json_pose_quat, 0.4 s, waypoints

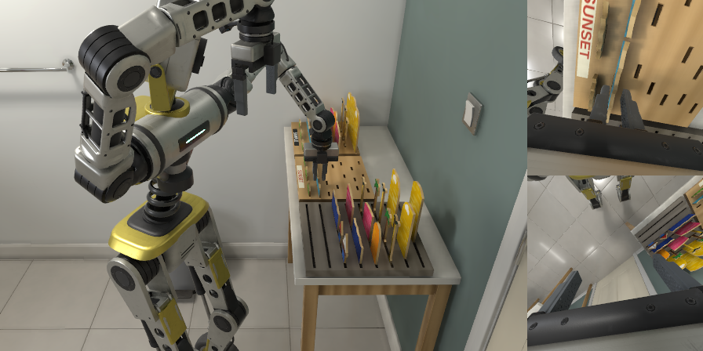R 279 1 558, 0 0 -100, 0 100 0, 110. L 232 502 71, 0 0 -100, 88 47 0, 19. Base. Camera 711 -759 927, -41 74 -54, 88 48 -1
{"right": {"position": [0.279, 0.001, 0.558], "rotation": [0.000, 0.000, -1.000, 0.000], "gripper": 0.110}, "left": {"position": [0.232, 0.502, 0.071], "rotation": [0.000, 0.512, 0.859, 0.000], "gripper": 0.019}, "base": [0.000, 0.000, 0.000]}

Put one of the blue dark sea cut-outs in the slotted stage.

{"left": {"position": [0.279, 0.448, 0.108], "rotation": [0.000, 0.512, 0.859, -0.001]}}
